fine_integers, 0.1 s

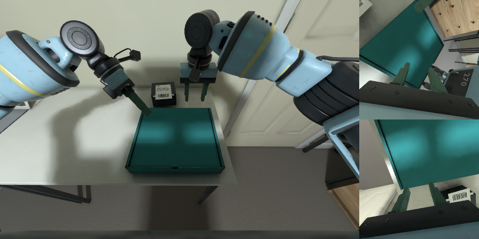R 589 -57 140, -1 0 -100, 0 100 0, 48. L 499 106 164, -26 -56 -79, -77 -37 52, 48. Base. Head 0 49. Camera 231 0 423, 66 0 -75, 0 -100 0
58945,-5687,13999,64,-31358,33,4848,49940,10552,16433,21730,-11936,629,4838,0,0,0,-4,8500

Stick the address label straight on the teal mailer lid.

57745,-6286,14199,64,-31358,33,4348,51942,12159,16745,21354,-10239,685,4538,0,1,0,-10,8500
